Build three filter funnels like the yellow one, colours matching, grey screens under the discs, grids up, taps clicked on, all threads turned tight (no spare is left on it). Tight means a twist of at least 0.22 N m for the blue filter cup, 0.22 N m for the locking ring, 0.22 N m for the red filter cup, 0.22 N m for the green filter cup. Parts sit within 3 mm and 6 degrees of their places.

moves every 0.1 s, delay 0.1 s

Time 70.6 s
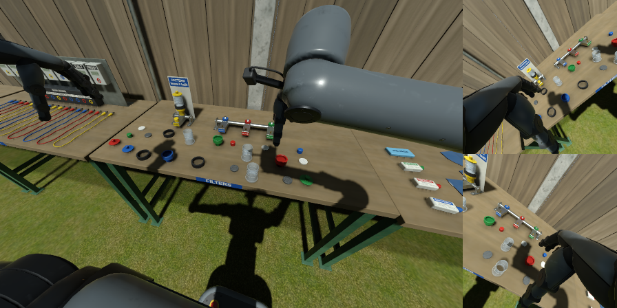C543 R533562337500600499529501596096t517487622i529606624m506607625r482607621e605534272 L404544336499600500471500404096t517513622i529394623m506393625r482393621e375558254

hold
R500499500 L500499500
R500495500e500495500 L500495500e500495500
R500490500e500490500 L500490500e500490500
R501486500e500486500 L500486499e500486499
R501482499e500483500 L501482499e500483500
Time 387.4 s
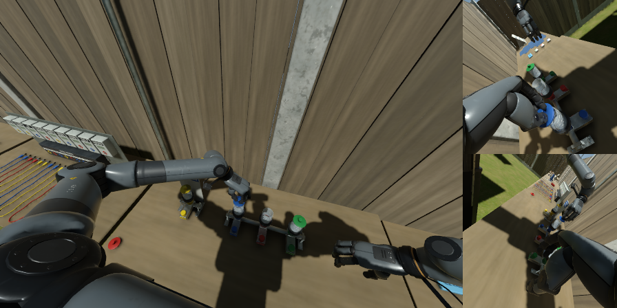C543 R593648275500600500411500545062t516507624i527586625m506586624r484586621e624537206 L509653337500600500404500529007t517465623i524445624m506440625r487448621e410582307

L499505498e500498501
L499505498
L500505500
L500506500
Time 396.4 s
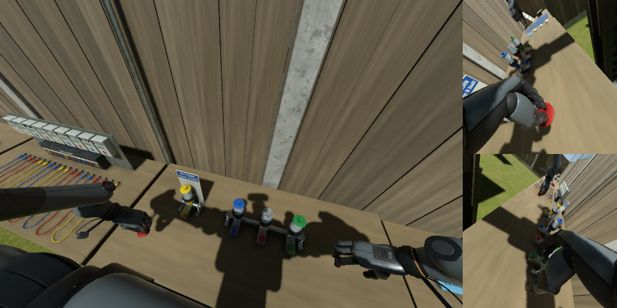C543 R593647275500600500411500545062t516507624i527586625m506586624r484586621e624537206 L408674313499600501400499500007t517464624i524443625m506440626r487449621e378554267

L552476505500503499500
L552476506500504499500t501490498i500504499
L551478506500504499500
L552479505500503499500
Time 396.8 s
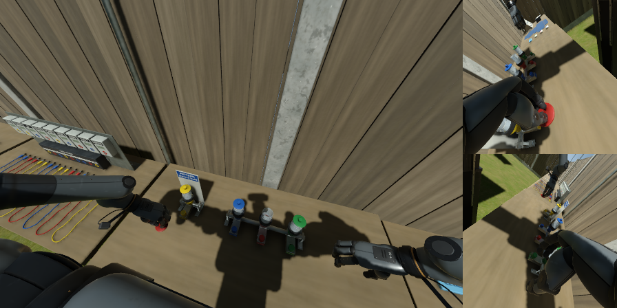C543 R593647275500600500411500545062t516507624i527586625m506586624r484586621e624537205 L430663316500600501400499505007t517465624i524443625m506440625r487449621e380546271

L553481505500503499500
L554483505499503499500
L554486506499503499500
L555489506500503500500
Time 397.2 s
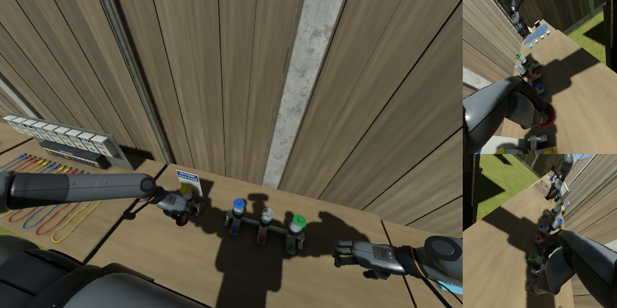C543 R593647275500600500411500545062t516507624i527586625m506586624r484586621e624537206 L452655318500600500400500510007t517465624i524443625m506440625r487449621e380550273

L555492506500504500500t501489497i500505498
L555495506500504499500e512544519
L556497506500503499500t502488496
L557498506500503500500t502487496i500506498m500506498
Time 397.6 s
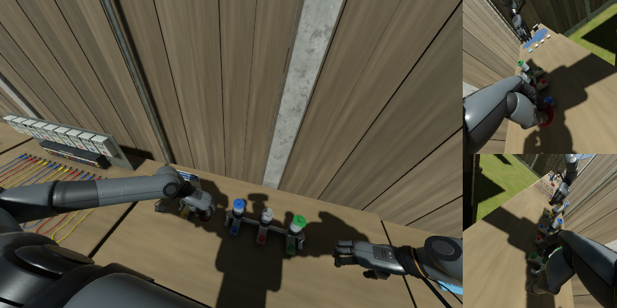C543 R593647275500600500411500545062t516507624i527586625m506586624r484586621e624537206 L476653321500600500401500515007t517465624i524443625m506440625r487449621e383569279

L556498505500503500500
L555498506500503499500t501488496
L555498506500503499500
L556498506500504499500
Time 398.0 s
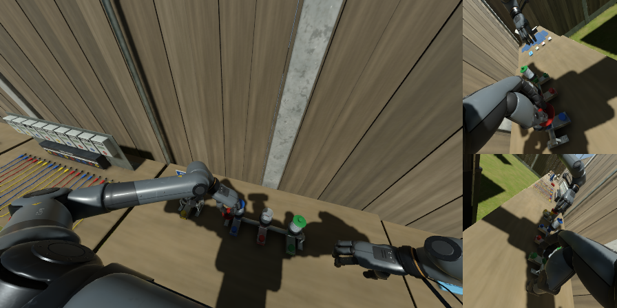C543 R593648275500600500411500545062t516507624i527586625m506586624r484586621e624537206 L500652323500600500402500520007t517464624i524443625m506440626r487449621e396587290

L556498506501504499500
L556498506501503500500
L555499506500503500500
L551500505500503499500
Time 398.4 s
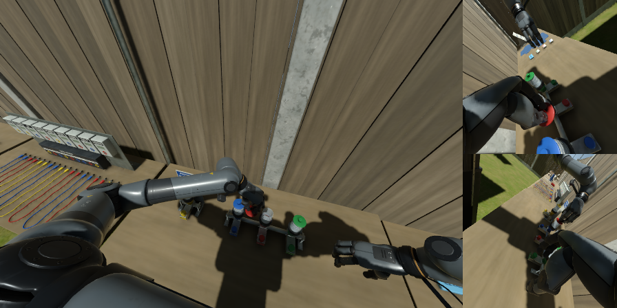C543 R593648275500600500411500545062t516507624i527586625m506586624r484586621e624537205 L524651326499600500403499525007t517464624i524443625m506440626r487449621e415597302

L540504504
L527507502501502499500
L512506501
Lt501490497i500505498
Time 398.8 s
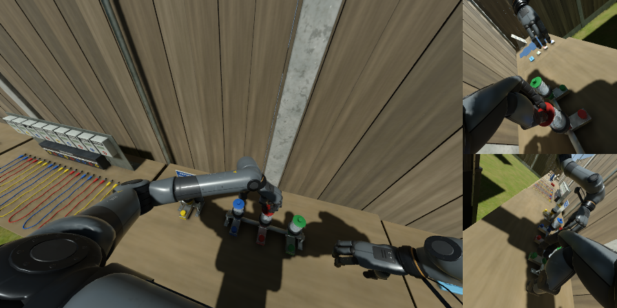C543 R593648275500600500411500545062t516507624i527586625m506586624r484586621e624537205 L540653327500600500404500529007t517464624i524443625m506440626r487449621e432600307

L499500500t501492497
Li500504499
L500500500
L499502500t501490498m500505498
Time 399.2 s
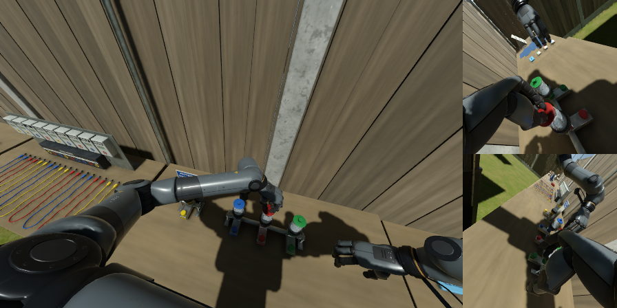C543 R593648275500600500411500545062t516507624i527586625m506586624r484586621e624537206 L540653327500600501404500529007t517465624i524443625m506440626r487449621e433600307

L498505500
L498506499
L498505499
L499505500t501490497
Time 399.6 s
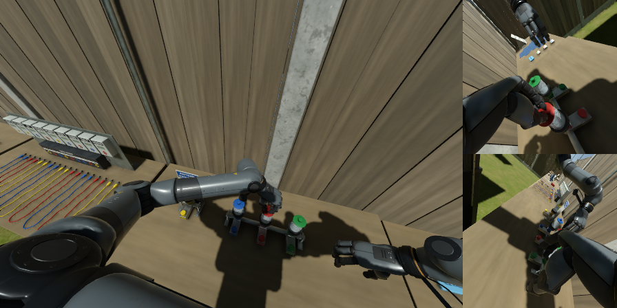C543 R593648275500600500411500545062t516507624i527586625m506586624r484586621e624537206 L539655327500600501404500529007t517465624i524443625m506440626r487449621e433601307

L500506501i500505498
L500500500t501489497i500506498m500506497
L499497501
Lt501489496
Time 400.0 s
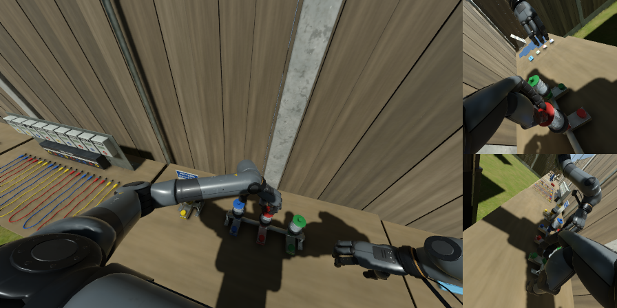C543 R593648275500600500411500545062t516507624i527586625m506586624r484586621e624537206 L539656327500600501404500529007t517465624i524443625m506440625r487449621e433601307

hold
hold
hold
L500496501t500491498i500505499
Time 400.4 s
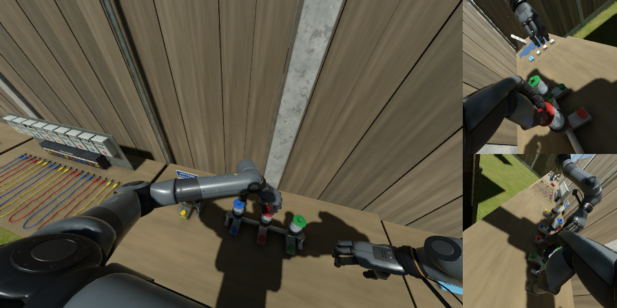C543 R593648275500600500411500545062t516507624i527586625m506586624r484586621e624537206 L539655327500600501404500529007t517465624i524443625m506440625r487449621e432601307

L500492501i500504499
hold
Lm500505498
hold
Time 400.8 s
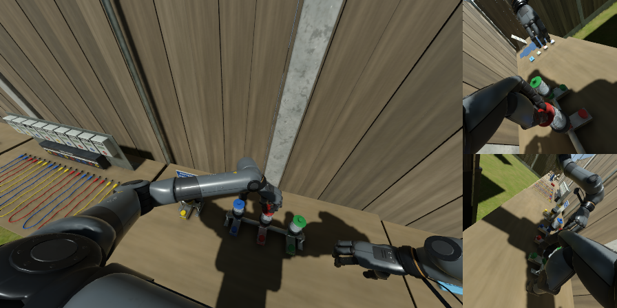C543 R593648275500600500411500545062t516507624i527586625m506586624r484586621e624537205 L539653327500600501404500529007t517465624i524443625m506440625r487449621e432600307

hold
hold
L500502499
L500504498
L500505498
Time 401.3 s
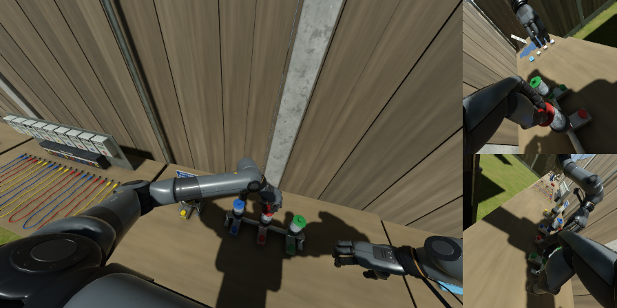C543 R593648275500600500411500545062t516507624i527586625m506586624r484586621e624537205 L539654327500600501404500529007t517465624i524443625m506440625r487449621e432601307

L500505499
L500505500
L500505500t501490497i500504498
L500504500t501489497
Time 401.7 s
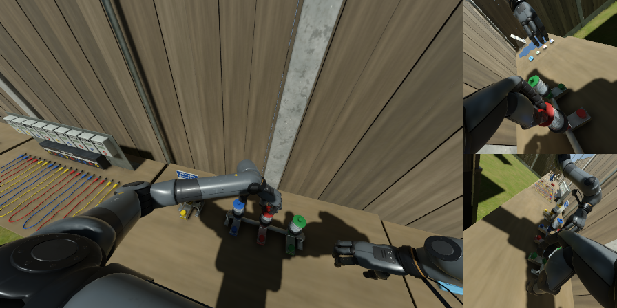C543 R593648275500600500411500545062t516507624i527586625m506586624r484586621e624537206 L539656327500600501404500529007t517465624i524443625m506440625r487449621e432601306

L500504500
L499504500t501490497
L500500500t501489496i500506498
Lt501488496m500506498
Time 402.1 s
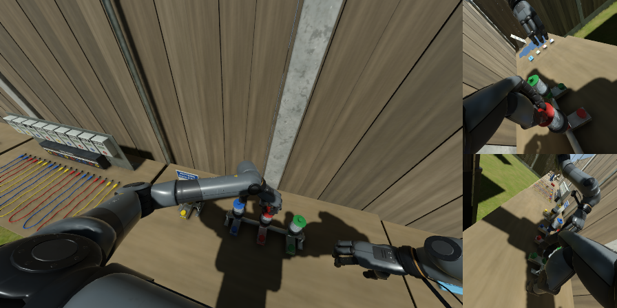C543 R593648275500600500411500545062t516507624i527586625m506586624r484586621e624537206 L540657327501600501404500529007t517464624i524443624m506440625r487449621e433602306

hold
hold
L499500500
hold
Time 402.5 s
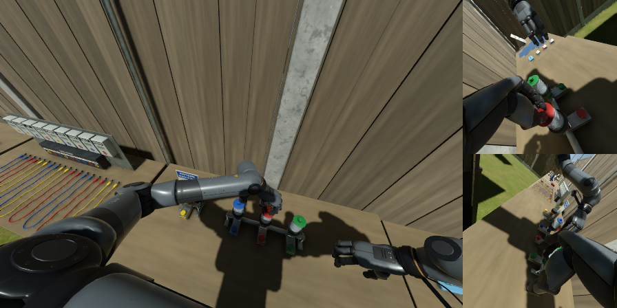C543 R593648275500600500411500545062t516507624i527586625m506586624r484586621e624537206 L540657326500600501404500529007t517464624i524443625m506440625r487449621e433602306

Lt501490497
Lt501495499i500502499m500503499
Lt500501500i500499500m500499500
L499500500500501500500i500499500r500499500
L499500500500502500500t500502500i500498500m500498500r500498500
Lt500502500i500498500m500498500r500497500
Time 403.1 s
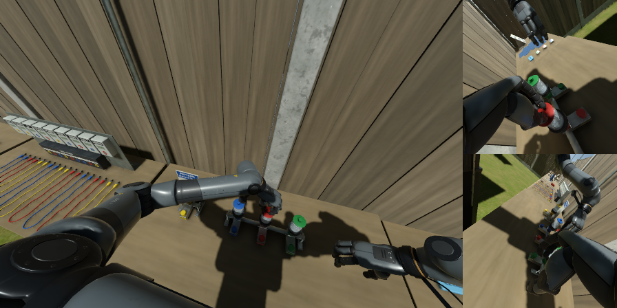C543 R593648275500600500411500545062t516507624i527586625m506586624r484586621e624537206 L539657326500600501404500530010t517466624i525441625m506438626r487449621e433602306

L500500500500501500500t500504500i500496500m500496500r500495500
L500500500500501500500t500509500i501490500m500491499r499490500
L501499500500502500500t500513499i501486500m500488499r498480500
L500491500t500516499i502484500m500486499r498478500
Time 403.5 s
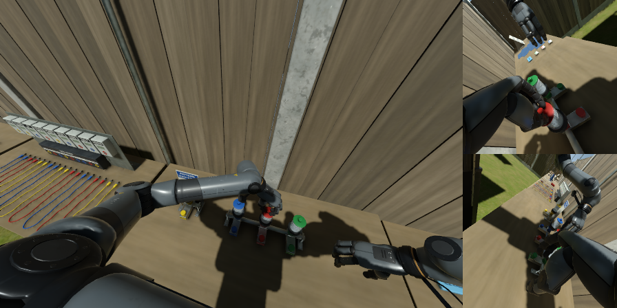C543 R593648275500600500411500545062t516507624i527586625m506586624r484586621e624537206 L539657326500600501405500531019t517470624i525436625m506433625r486443621e433601306

L498480500t500517500i502483500m500484500r498483500
L485480496500498500500t500513500m500489500r499487500
L468489490499497500500r499491500
L455500486499496500500
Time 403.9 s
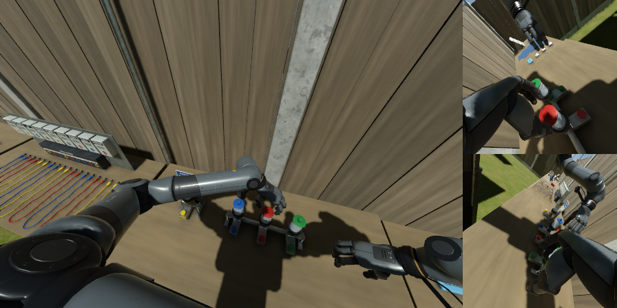C543 R593648275500600500411500545062t516507624i527586625m506586624r484586621e624537205 L537651326500600501405500532057t517489624i527416625m506415625r484419621e429599307

L450507485500496500500r500498500
L450512485500496501500
L451513486500496501500
L452514486499495501500
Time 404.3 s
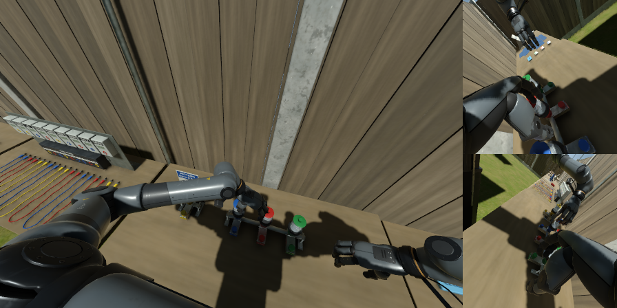C543 R593648275500600500411500545062t516507624i527586625m506586624r484586621e625537206 L517653320500600501403500526062t517492623i527414625m506414625r484414621e411597298

L453514486499495501500
L452516485500496500500
L452517486500496500500
L456522487500496501500
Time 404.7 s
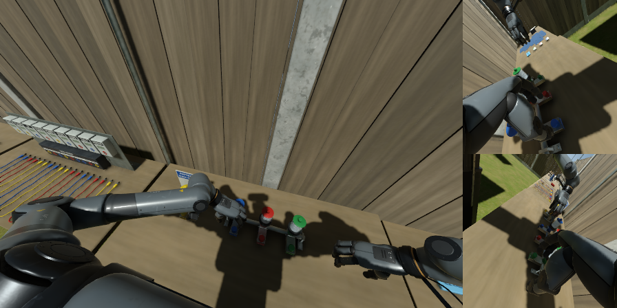C543 R593648275500600500411500545062t516507624i527586625m506586624r484586621e624537206 L496659314500600500402500519062t517493623i527414625m506414625r484414621e394589286

L462527490500496501500
L474529493500497501500
L487527496499498500500
L497519499
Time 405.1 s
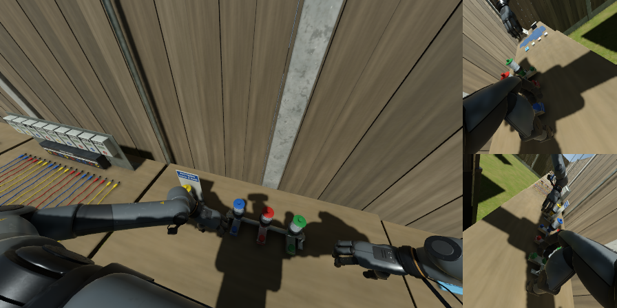C543 R593648275500600500411500545062t516507624i527586625m506586624r484586621e624537206 L481670310500600500401500513062t517493623i527414625m506414625r484414621e386583277

L500508500500499500500
L500501500
hold
hold
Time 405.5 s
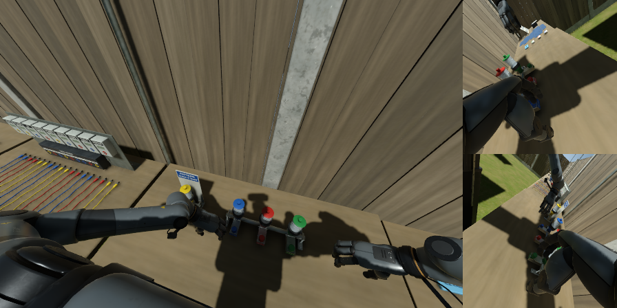C543 R593648275500600500411500545062t516507624i527586625m506586624r484586621e624537205 L480675309500600500401500512062t517493623i527414625m506414625r484414621e387585276

hold
hold
hold
hold
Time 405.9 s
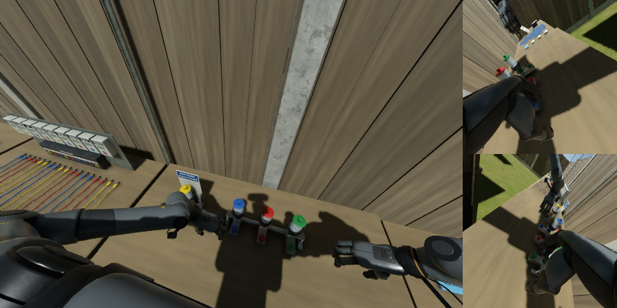C543 R593648275500600500411500545062t516507624i527586625m506586624r484586621e624537206 L480675309500600500401500512062t517493623i527414625m506414625r484414621e387585276

hold
hold
hold
hold
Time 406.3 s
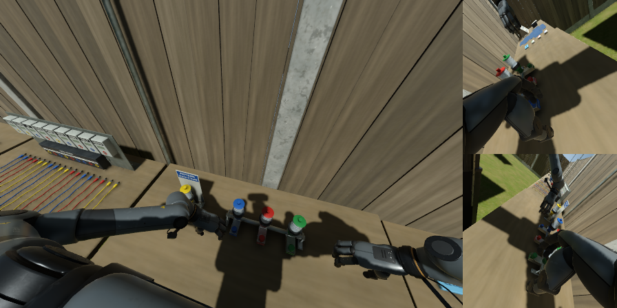C543 R593648275500600500411500545062t516507624i527586625m506586624r484586621e624537206 L480675309500600500401500512062t517493623i527414625m506414625r484414621e387585276

done
